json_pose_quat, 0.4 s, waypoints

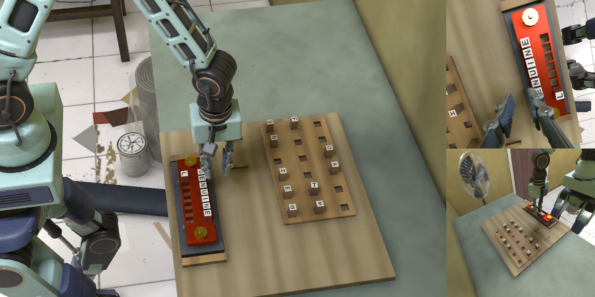R 421 -42 112, 0 0 -100, -100 1 0, 26. Base. Camera 324 -823 1162, 9 62 -78, 99 -15 0
{"arm": {"position": [0.421, -0.042, 0.112], "rotation": [0.001, -0.705, 0.709, 0.000], "gripper": 0.026}, "base": [0.000, 0.000, 0.000]}

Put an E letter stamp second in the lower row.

{"arm": {"position": [0.565, -0.081, 0.095], "rotation": [0.002, -0.708, 0.706, -0.002]}}
